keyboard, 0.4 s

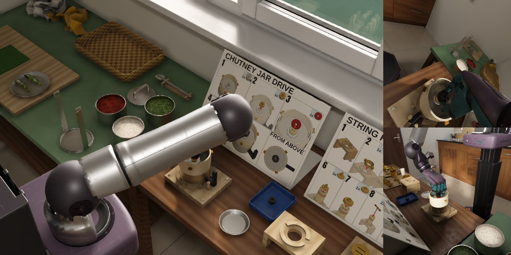R 5 1182 1081, 1 100 0, -93 1 37, 14, tips 14 26 124, 15 66 125, 7 45 63, -10 43 56, -22 42 51. Base. Camera 1313, 0 71 71, 100 0 0

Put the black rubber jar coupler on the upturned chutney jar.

> d1 s1 e47 x14
